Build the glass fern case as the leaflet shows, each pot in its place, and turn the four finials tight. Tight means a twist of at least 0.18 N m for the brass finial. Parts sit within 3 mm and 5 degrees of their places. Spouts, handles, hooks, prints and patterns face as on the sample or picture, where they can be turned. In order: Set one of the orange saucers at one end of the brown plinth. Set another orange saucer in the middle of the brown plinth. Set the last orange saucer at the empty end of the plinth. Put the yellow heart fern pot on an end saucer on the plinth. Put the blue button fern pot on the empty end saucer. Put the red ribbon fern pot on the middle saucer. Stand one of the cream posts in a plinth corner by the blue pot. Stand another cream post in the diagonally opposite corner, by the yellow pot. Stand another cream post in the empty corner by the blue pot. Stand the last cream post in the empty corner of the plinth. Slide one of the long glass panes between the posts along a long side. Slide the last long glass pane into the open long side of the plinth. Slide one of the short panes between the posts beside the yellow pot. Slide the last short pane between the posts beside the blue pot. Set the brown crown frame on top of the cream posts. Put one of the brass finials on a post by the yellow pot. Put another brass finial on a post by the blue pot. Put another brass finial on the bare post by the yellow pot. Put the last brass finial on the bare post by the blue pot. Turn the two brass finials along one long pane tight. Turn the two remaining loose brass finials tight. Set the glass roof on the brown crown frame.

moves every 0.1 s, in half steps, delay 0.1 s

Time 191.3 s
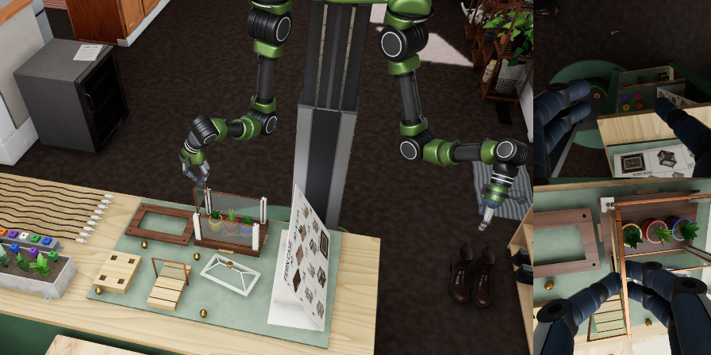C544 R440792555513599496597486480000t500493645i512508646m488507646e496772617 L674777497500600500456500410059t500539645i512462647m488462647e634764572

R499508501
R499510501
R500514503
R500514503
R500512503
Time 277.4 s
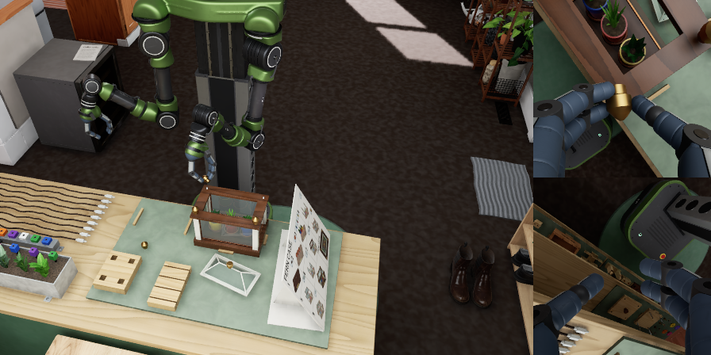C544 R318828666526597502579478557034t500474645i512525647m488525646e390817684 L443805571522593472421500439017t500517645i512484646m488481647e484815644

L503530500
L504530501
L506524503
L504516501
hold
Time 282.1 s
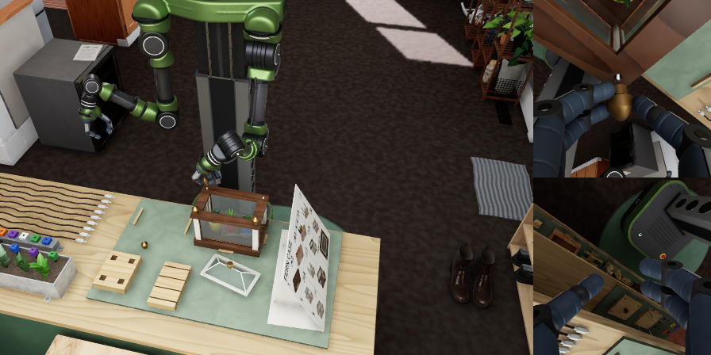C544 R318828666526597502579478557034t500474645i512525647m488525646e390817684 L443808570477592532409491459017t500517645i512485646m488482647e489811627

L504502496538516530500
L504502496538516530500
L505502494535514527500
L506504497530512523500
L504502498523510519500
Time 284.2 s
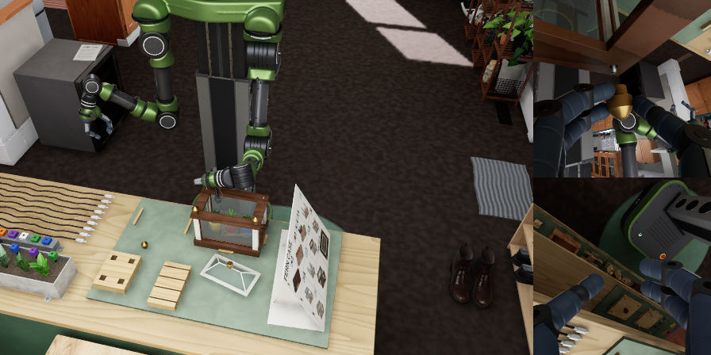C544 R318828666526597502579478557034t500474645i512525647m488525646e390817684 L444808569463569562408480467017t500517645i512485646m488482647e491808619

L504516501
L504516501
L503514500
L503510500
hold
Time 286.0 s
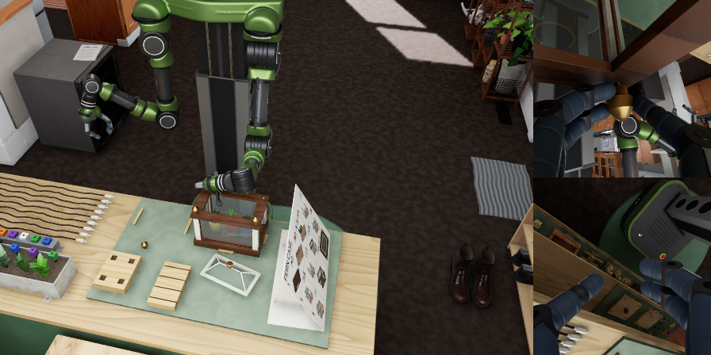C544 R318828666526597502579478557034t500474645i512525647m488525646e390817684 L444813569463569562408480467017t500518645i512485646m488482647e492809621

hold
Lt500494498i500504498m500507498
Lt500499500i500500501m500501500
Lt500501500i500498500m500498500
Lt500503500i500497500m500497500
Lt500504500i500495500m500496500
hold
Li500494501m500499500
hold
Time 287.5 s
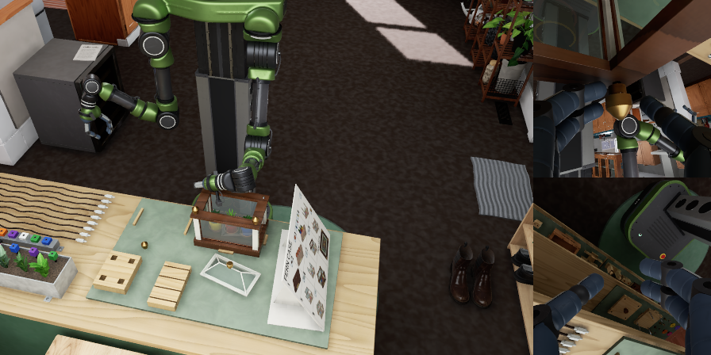C544 R318828666526597502579478557034t500474645i512525647m488525646e390817684 L444813569463569562408480467034t500527646i512476646m488474647e492809621

hold
hold
L503500503
L504496501
L504484498i500494502
L506472497i500497501
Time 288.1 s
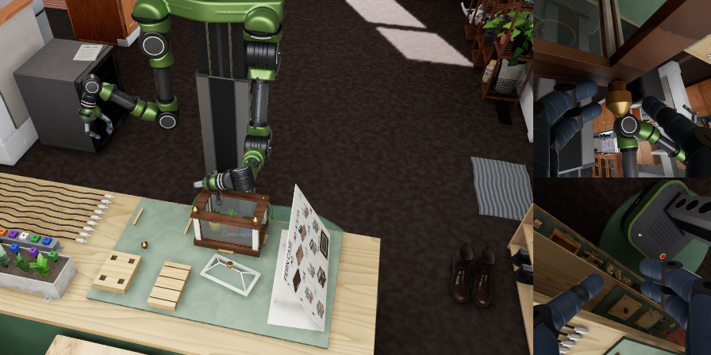C544 R318828666526597502579477557034t500474645i512525647m488525646e390818684 L445811569463569562408481467041t500528646i512466648m488473647e492809620

L505460494i500504500
L505454494i500507499
L505458494i500507499
L504466496
L503478497
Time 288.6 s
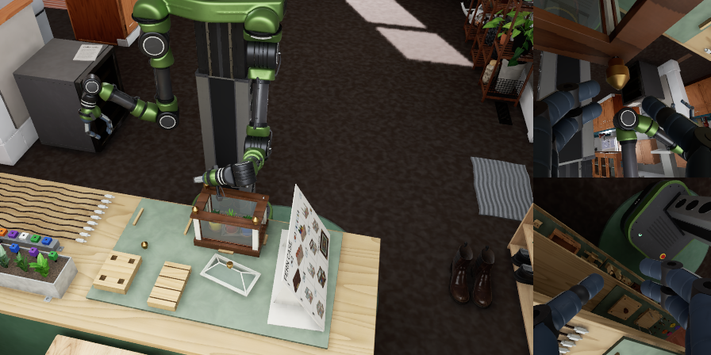C544 R318828666526597502579478557034t500474645i512525647m488525646e390817684 L445803568463569562408480467038t500528646i512472647m488473647e491807616

hold
hold
hold
hold
L493504496499498499500t500499500i500502500m500501500
L478510488493496496500
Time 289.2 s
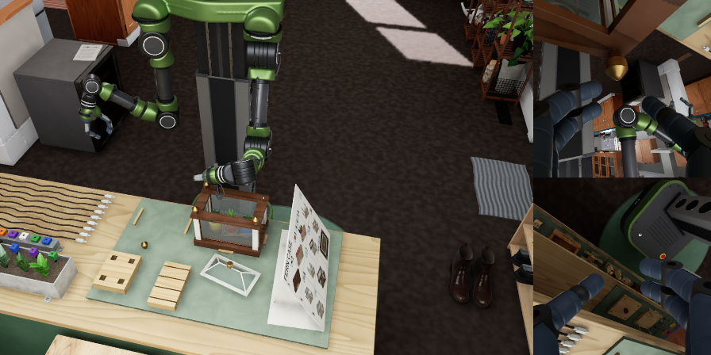C544 R318828666526597502579478557034t500474645i512525647m488525646e390817684 L445802567463569562408480467038t500528646i512473647m488473647e491806615

L455520475487494491500
L432530464481492488500
L411544455474490484500
L395556448470488480500
L388568447467486477500
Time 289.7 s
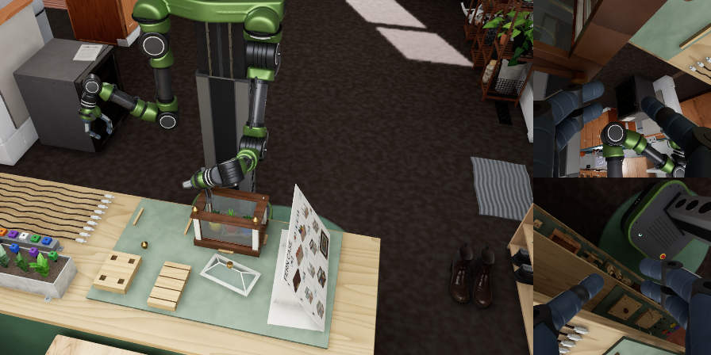C544 R318828666526597502579478557034t500474645i512525647m488525646e390817684 L434807561466578553408484465035t500527646i512475647m488474647e487805614

L388576447464486477500
L391584447464486477500
L394588447462488476500
L395590445464488474500
L396590444464490474500
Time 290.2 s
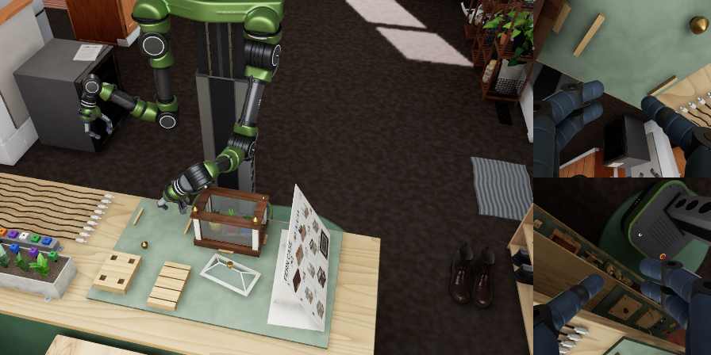C544 R318828666526597502579478557034t500474645i512525647m488525646e390817684 L409825548478594528409491459035t500527646i512475647m488474647e474802613

L396592441467490474500
L399590441467490474500
L406584445469492474500
L416574452472494477500
L437556462477496484500
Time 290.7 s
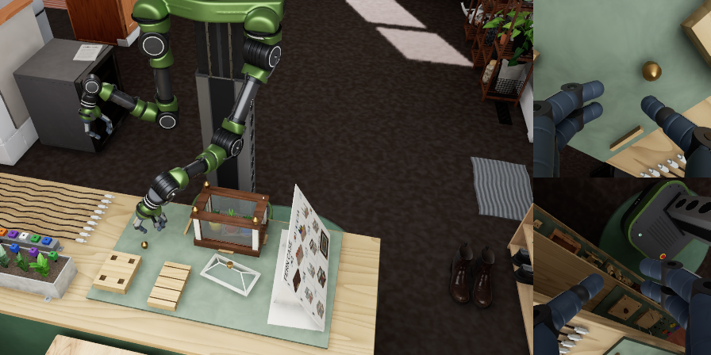C544 R318828666526597502579478557034t500474645i512525647m488525646e390817684 L391841537494599509411498455035t500527646i512475647m488474647e462796610

L455540475483496489500
L475522485
hold
L499504499
hold
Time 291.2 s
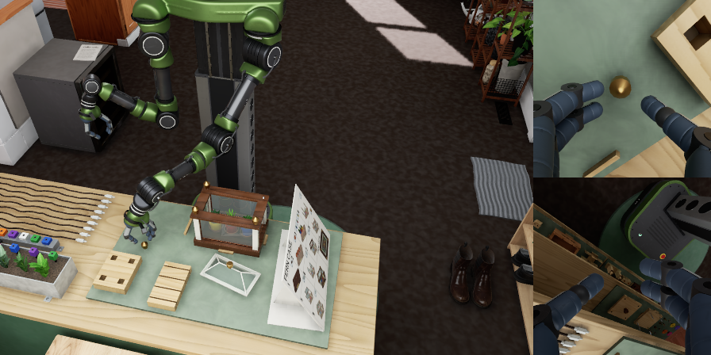C544 R318828666526597502579477557034t500474645i512525647m488525646e390817684 L384847532500600500411500453035t500527646i512475647m488474647e454789607

hold
hold
L501508501
L501514501
L503526500
L503534500
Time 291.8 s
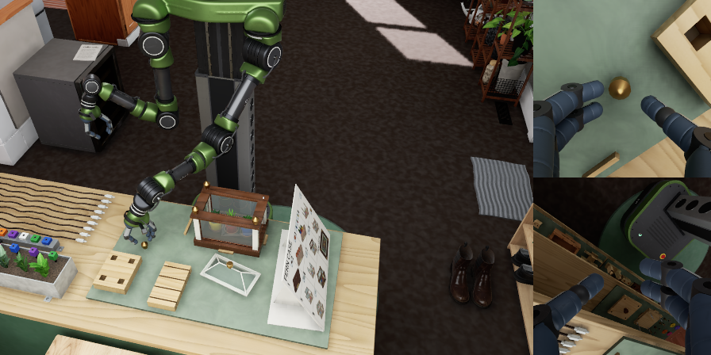C544 R318828666526597502579477557034t500474645i512525647m488525646e390817684 L384848532500600500412500453035t500527646i512475647m488474647e454789607

L503538500
L501536501
L501528501
L501520501
L501512501
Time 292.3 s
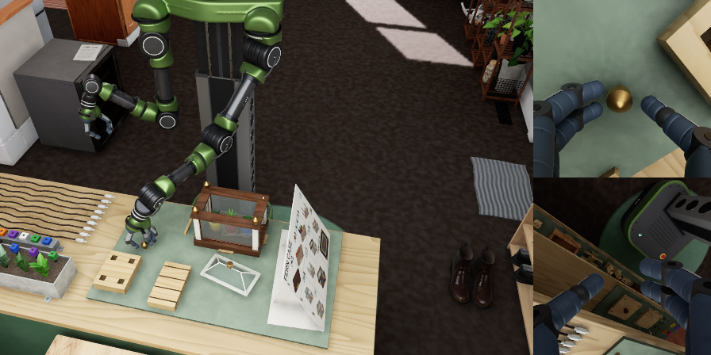C544 R318828666526597502579477557034t500474645i512525647m488525646e390817684 L384855532500600500412500453035t500527646i512475647m488474647e453788607

hold
hold
Lt500495500i500505500m500505500
Lt500494500i500506500m500506500
Lt500494500i500506500m500506500
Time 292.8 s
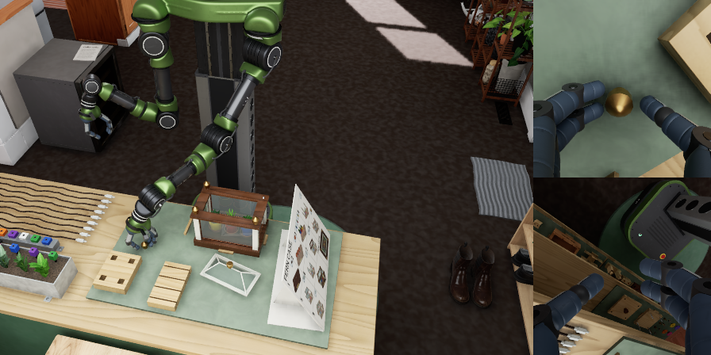C544 R318828666526597502579477557034t500474645i512525647m488525646e390817684 L384856532500600500412500453031t500525646i512477647m488476647e453788606

Lt500494500i500506500m500506500
Lt500494500i500506500m500506500
Lt500494500i500506500m500506500
Lt500497499i500503499m500503499
Lt500492496i500506497m500506497
Lt500488494i500509496m500510496
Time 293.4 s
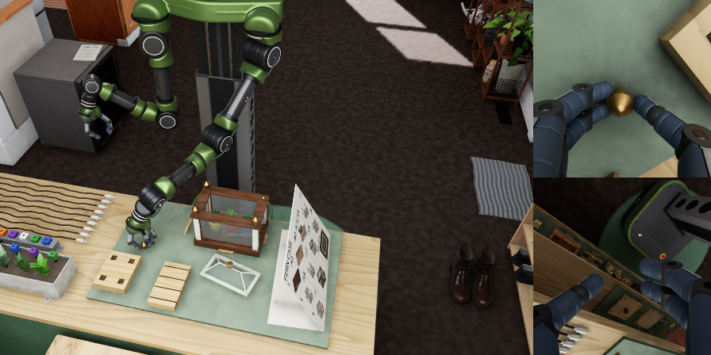C544 R318828666526597502579477557034t500474645i512525647m488525646e390817684 L384856532500600500412500453019t500519646i512483647m488483648e453788607

Lt500486494i500510496m500511496
hold
L503494500t500488496i500511496
L504488501m500511496
L506474503
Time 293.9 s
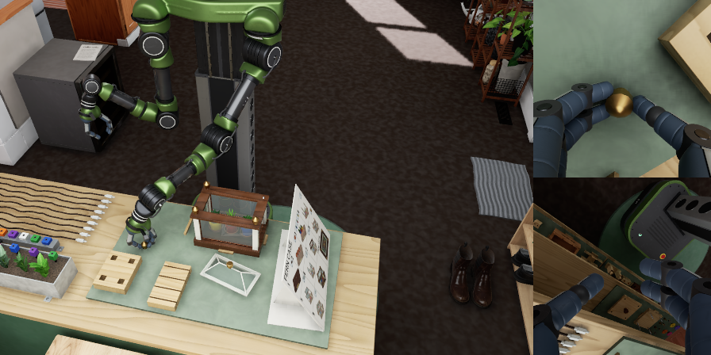C544 R318828666526597502579477557034t500474645i512525647m488525646e390817684 L384856532500600500412500453017t500517645i512483647m488483647e454788607

L511464505
L524450509499496501500
L541438514500492503500
L563426521500490503500
L579420527500486503500
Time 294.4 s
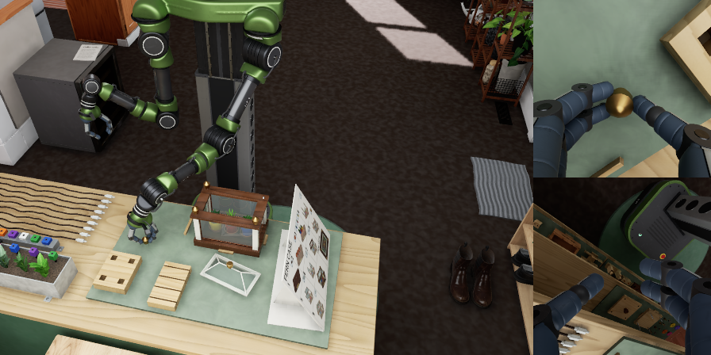C544 R318828666526597502579477557034t500474645i512525647m488525646e390817684 L388847533499600499413499451017t500517645i512483647m488483647e459795611

L592414534499484501500
L597410537499484501500
L603408536499482501500
L603410536500482500500
L606412536500482500500
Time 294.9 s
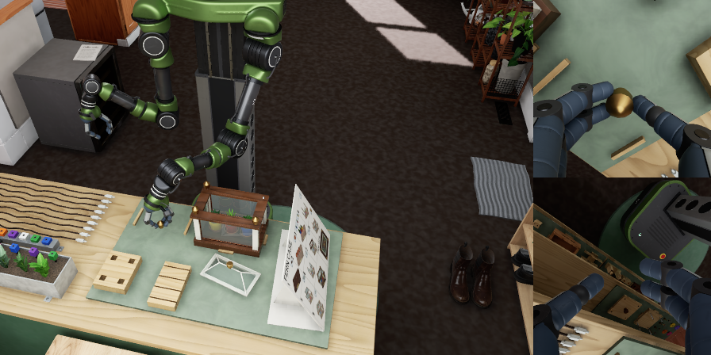C544 R318828666526597502579477557034t500474645i512525647m488525646e390817684 L404831539497600498418497443017t500517645i512483647m488483647e467803618

L607414538500482500500
L611420536500480500500
L617430536501480501500
L624442534501480501500
L630456531501478499500
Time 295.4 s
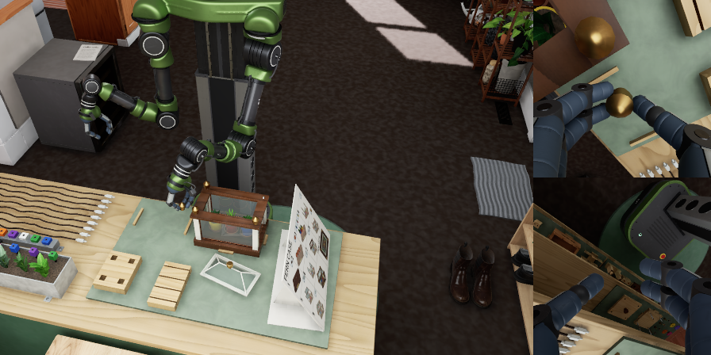C544 R318828666526597502579477557034t500474645i512525647m488525646e390817684 L428813546497600497427495432017t500517645i512483647m488483647e478808623

L634470530501478499500
L638480528501476499500
L641488525501476499500
L641492525503476497500
L642494524503476497500
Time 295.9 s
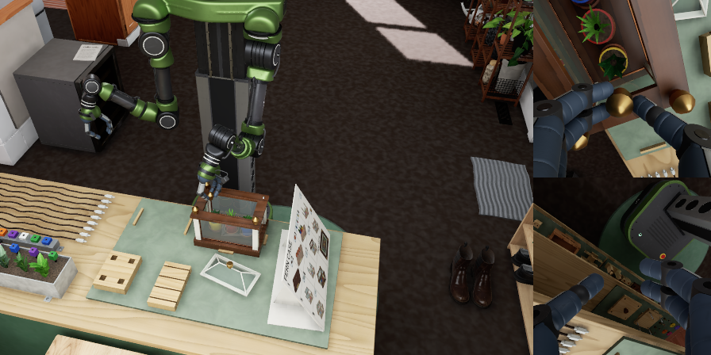C544 R318828666526597502579477557034t500474645i512525647m488525646e390817684 L452807551497600497437496422017t500517645i512483647m488483647e486811628

L642496524504476498500
L641496522503476497500
L638496523503474497500
L628496521504476496500
L614496519503478497500
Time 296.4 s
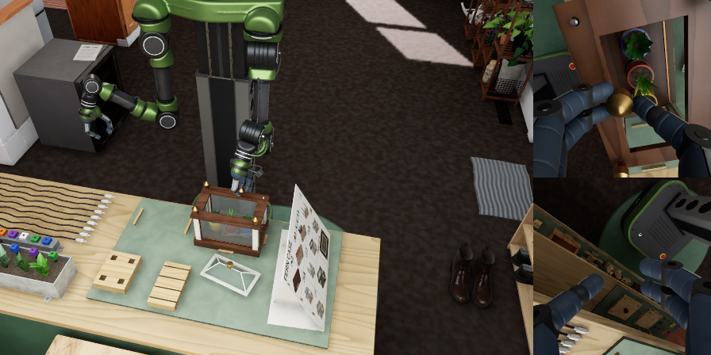C544 R318828666526597502579477557034t500474645i512525647m488525646e390817684 L480806556498600498452498413017t500517645i512483647m488483647e494813632

L588496517503484497500
L563498512503488497500
L536500509
hold
hold
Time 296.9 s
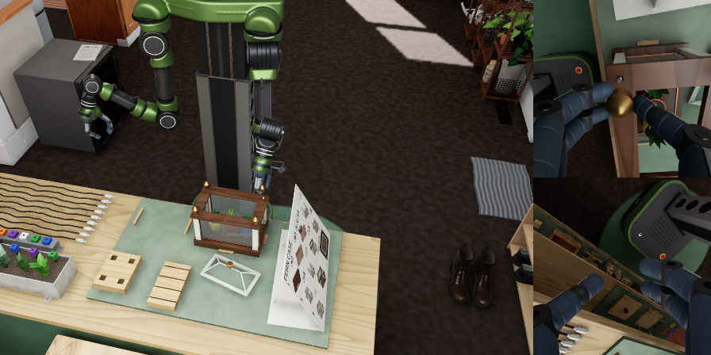C544 R318828666526597502579478557034t500474645i512525647m488525646e390817684 L498805559500600500462500408017t500517645i512483647m488483647e499814633

L501500501
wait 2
L501504501
L501508501
L501516501
L501522501
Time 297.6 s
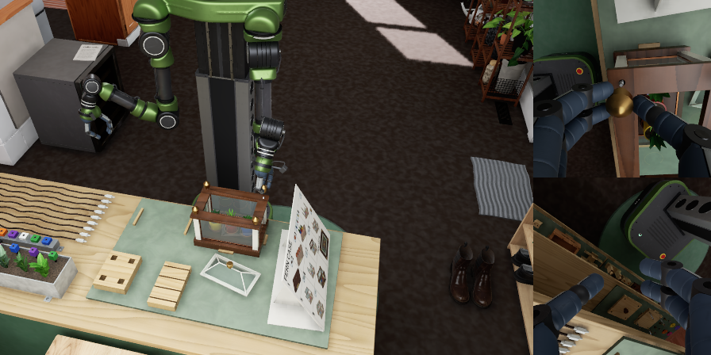C544 R318828666526597502579478557034t500474645i512525647m488525646e390817684 L498805559500600501462501407017t500517645i512483647m488483647e499814633

L501526501
L500528503497502500500
L500524503
L500518503
hold
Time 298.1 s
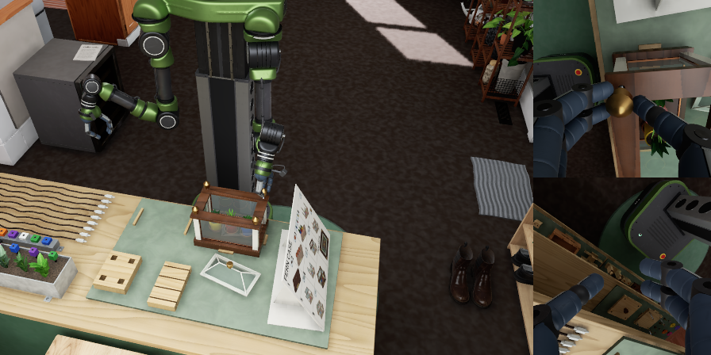C544 R318828666526597502579478557034t500474645i512525647m488525646e390817684 L498810559500600500462500408017t500517645i512483647m488483647e499815637

hold
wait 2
L501502501
L501504501
L501506501501498501500
L500508503
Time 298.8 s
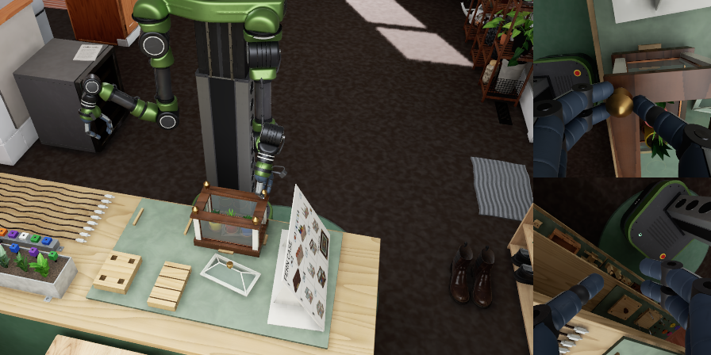C544 R318828666526597502579478557034t500474645i512525647m488525646e390817684 L498811558500600499462500408017t500517645i512483647m488483647e499815639

L500510503
L500512503
hold
L500508500
L500506500
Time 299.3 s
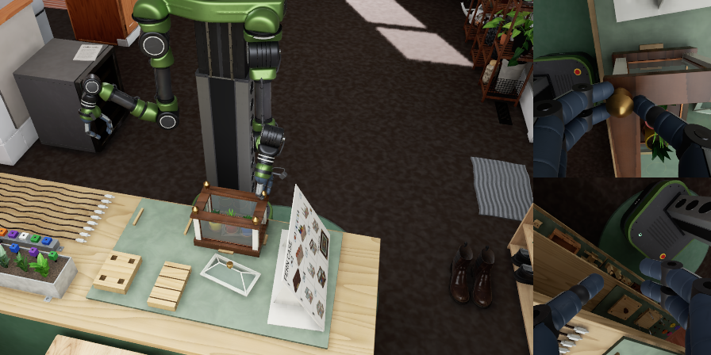C544 R318828666526597502579478557034t500474645i512525647m488525646e390817684 L498813559500600500462500407016t500517645i512484646m488483647e499815639

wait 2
Lt500494498i500505498m500506498
Lt500501500i500501500m500501500
Lt500502500i500499500m500499500
Lt500503500i500497500m500497500
Lt500503500i500496500m500496500
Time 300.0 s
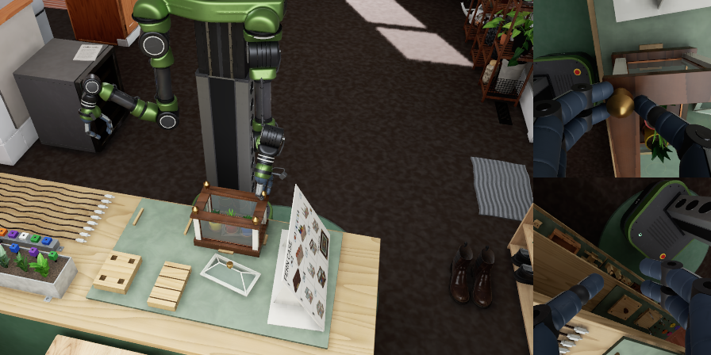C544 R318828666526597502579478557034t500474645i512525647m488525646e390817684 L498813558500600500462500407020t500520645i512483647m488482647e498815639

Lt500506500i500493500m500492500
Lm500494500
hold
Lm500499500
hold
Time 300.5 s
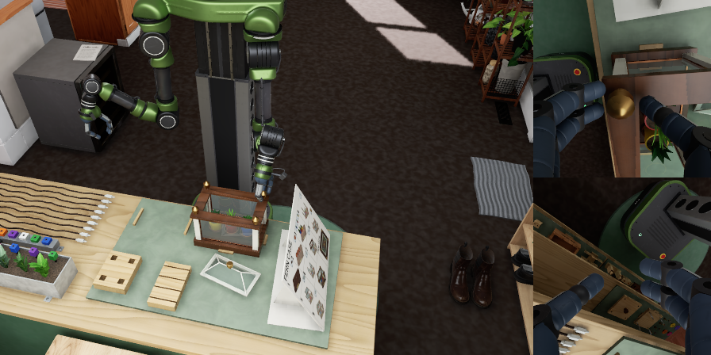C544 R318828666526597502579478557034t500474645i512525647m488525646e390817684 L498813558500600500462500407033t500526645i512476647m488475647e498815640

L501500501
L501494501
L500484503
L500472503
L500464503
L501458501
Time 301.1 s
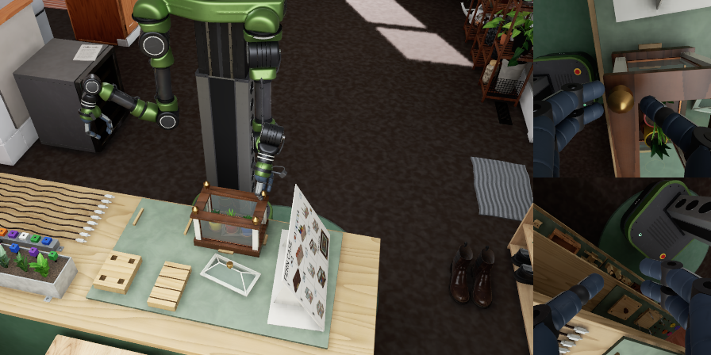C544 R318828666526597502579478557034t500474645i512525647m488525646e390817684 L498810558500600500462500407034t500526645i512475647m488475647e499815638

L501462501
L501470501
L500482503
L501490501
hold
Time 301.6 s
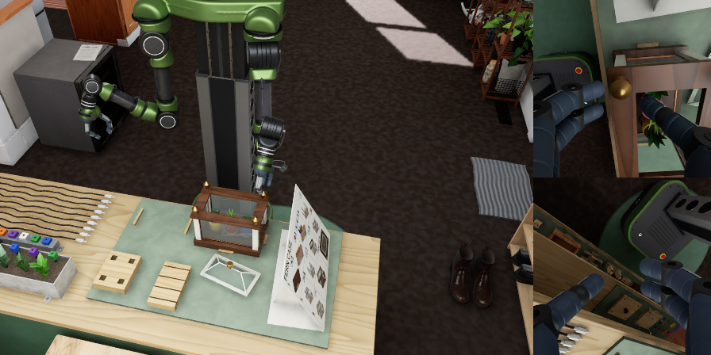C544 R318828666526597502579478557034t500474645i512525647m488525646e390817684 L498804558500600500462500407034t500526645i512475647m488475647e499813632

hold
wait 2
R501496501e493494499 L500496503e501490490
R501486501e493484499 L500484503e501480490
R501470501e493468499 L500470503e501466490
R500456503e493456499 L501456501e500452489
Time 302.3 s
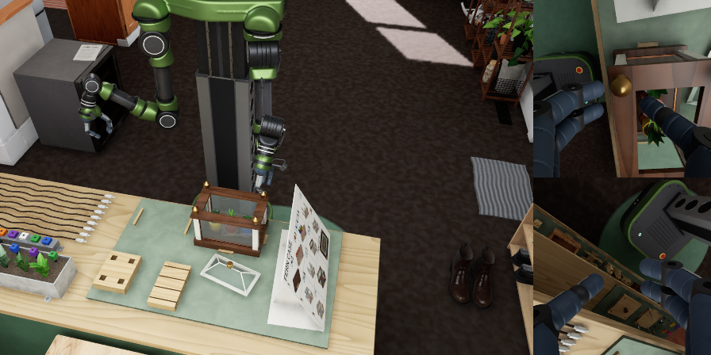C544 R318826666526597502579477557034t500474645i512525647m488525646e390816684 L498801558500600500462500407034t500526645i512475647m488475647e499811632

R500442503e489448498 L501444501e501444484
R500438503e486446498 L501438501e501440482
R501440501e487446499 L500440503e501440484
R501444501e490446499 L500442503e501442487
R501446501e493446499 L500446503e500442489
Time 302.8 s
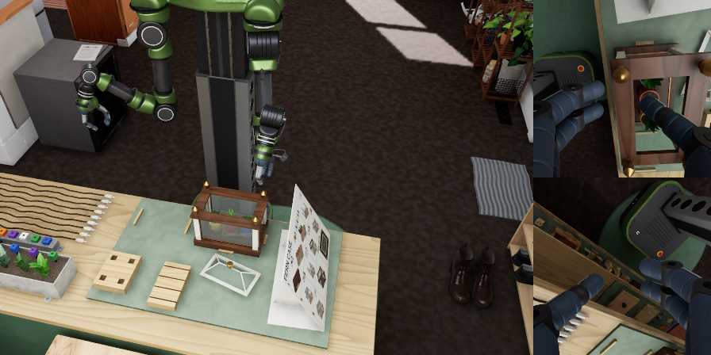C544 R318814666526597502579478557034t500474645i512525647m488525646e389805684 L498789558500600500462500407034t500526645i512475647m488475647e499800630

R501450501e494446500 L501448501e500442492
R501448501e494446500 L501448501e500442492
R501448501e493444499 L501448501e501442490
R500448503e494446500 L501448501e500442492
R500448503e494444500 L500448503e500442492
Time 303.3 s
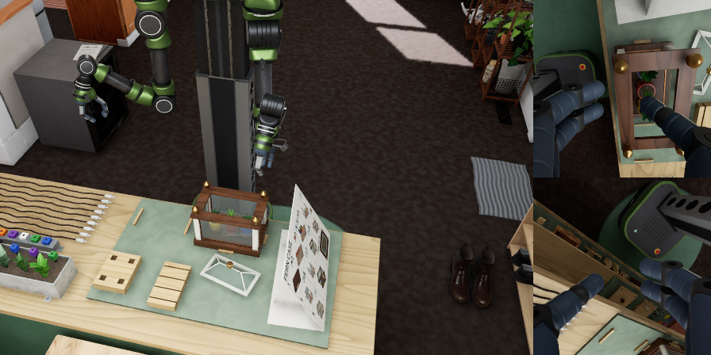C544 R318803666526597502579478557034t500474645i512525647m488525646e388794684 L498778558500600500462500407034t500526645i512475647m488475647e499789630

R500450503e494444500 L500448503e501442493
R501448501e493444499 L500446503e500442492
R501446501e493444499 L501446501e501442490
R501448501e494444500 L501448501e500442492
R500448503e494444500 L503448503e501442493
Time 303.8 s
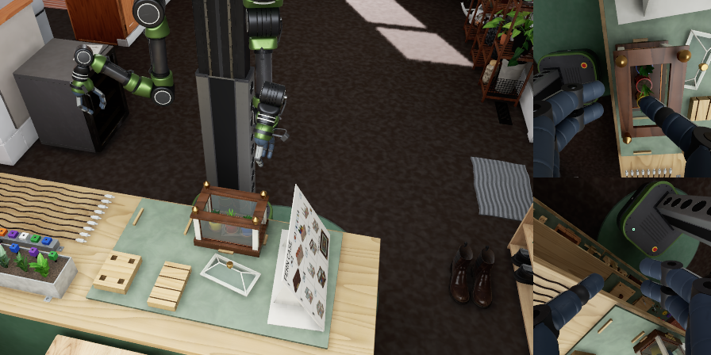C544 R318793666526597502579477557034t500474645i512525647m488525646e389785684 L498768558500600500462500407034t500526645i512475647m488475647e499780630

R500450503e496444499 L502450504e500442494
R500456503e500444500 L500456503e500444500
R501468501e501454501 L500468503e499454501
hold
hold
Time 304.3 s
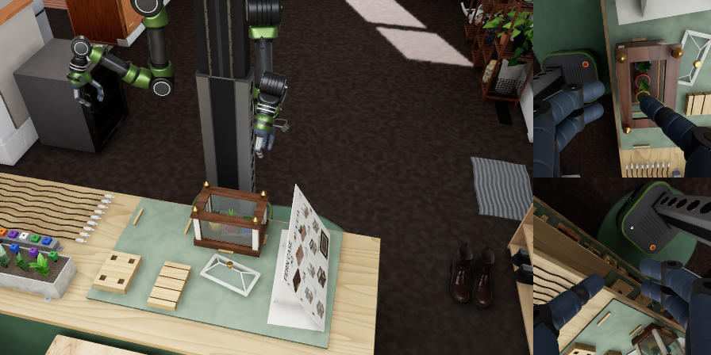C544 R318783666526597502579477557034t500474645i512525647m488525646e390773684 L498759558500600500462500407034t500526645i512475647m488475647e499769632

hold
hold
R504500496500496500500 L500510494
R507502487500490500500 L500522486501498499500
R518504473499480499500 L495544470501496499500
R527506457499472499500 L493564455500494500500
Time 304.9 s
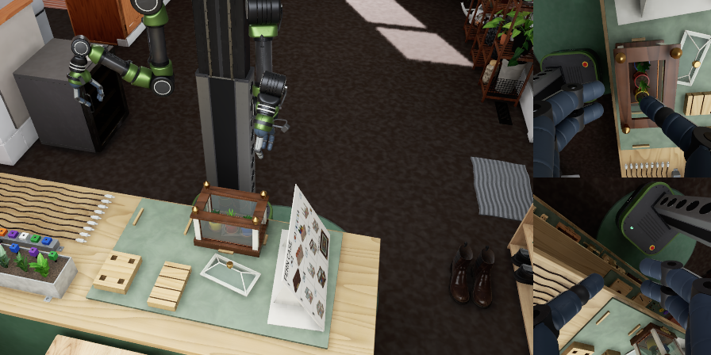C544 R318783664526597503577477559034t500474645i512525647m488525646e390773684 L498760557500600501463501407034t500526645i512475647m488475647e499769632

R539508441496462499500 L490584441500492500500
R547508429496456499500 L486600430500490500500
R554508425494450497500 L486610424500490500500
R556510423494450497500 L485614423497490500500
R558510423494448497500 L486614421497490500500
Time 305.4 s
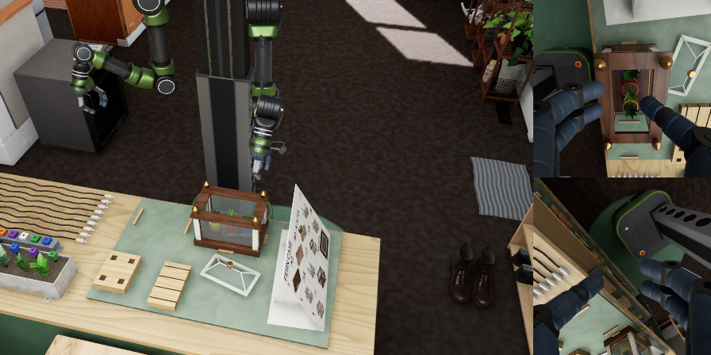C544 R327785651525596509557478579034t500474645i512525647m488525646e393773685 L495778544500600502468502405034t500526645i512475647m488475647e498769633

R560510425494450497500 L485614423497488500500
R561512426493450499500 L485606428497490500500
R563512427493450499500 L485594437497490500500
R564514429493450499500 L489572451
R567514429493450499500 L493552466497494500500
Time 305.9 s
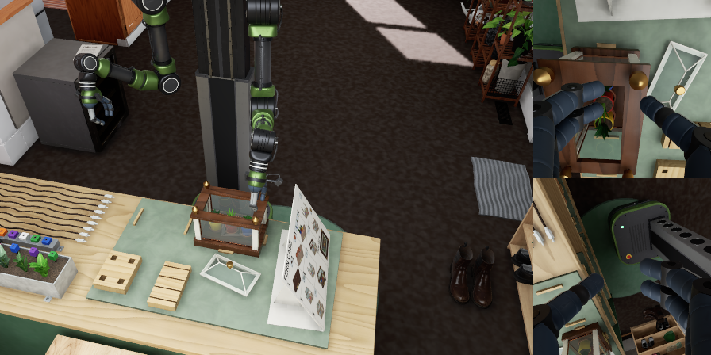C544 R337786637522597514529480594034t500474645i512525647m488525646e394772687 L493798530500600502475501403034t500526645i512475647m488475647e497768629

R569516430493450499500
R570516431492448500500 L498514493
R570516431490448499500 L499504499499500499500
R573516431490450499500
R573516431490450499500
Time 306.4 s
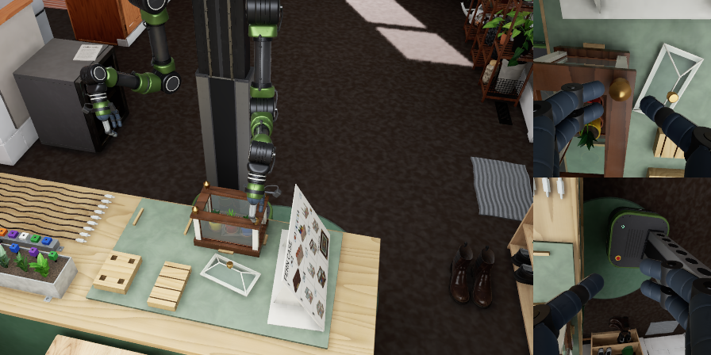C544 R351789623517597517494484599034t500474645i512525647m488525646e392772688 L492805526500600501477501403034t500526645i512475647m488475647e496767627

R573516431492450500500
R573516431492450500500
R574516430490450499500
R576518431491450497500
R576516431491450497500
